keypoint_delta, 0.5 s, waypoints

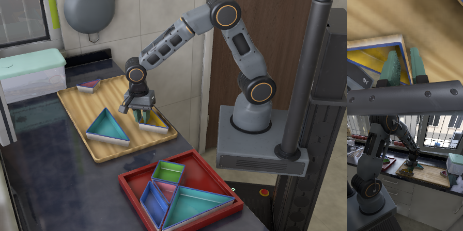R -105 791 1126, 8 100 -2, -95 9 29, 21. Base. Camera 827, 0 57 82, 100 -1 0

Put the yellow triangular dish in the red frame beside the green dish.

R500500500480501506520498494 B501500500
